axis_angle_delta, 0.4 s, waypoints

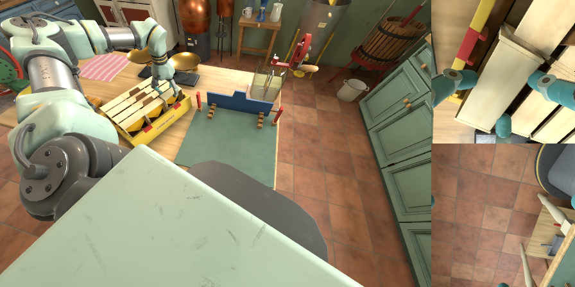R 291 -459 1137, 0 0 -100, 0 100 0, 142, tips 0 -82 147, 71 41 147, -71 41 147. L 446 536 933, 1 8 -100, -81 59 4, 56, tips 0 36 147, 32 -19 147, -31 -17 146. Base. Head 32 59. Camera 81 36 1401, 43 27 -86, 53 -85 0

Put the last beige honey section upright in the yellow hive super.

right position: 0.0 0.0 0.0; rotation: -0.56 0.82 -0.12 0.2; thumb: 0.0 0.0 0.0; middle: 0.0 0.0 0.0
left position: 0.0 0.1 -0.6; rotation: 0.98 -0.21 0.05 0.4; gripper: 4.2; thumb: 0.0 -0.1 0.0; index: -0.4 0.2 -0.1; middle: 0.3 0.0 -0.1
base: 0.0 0.0 0.0
head: -0.1 0.0
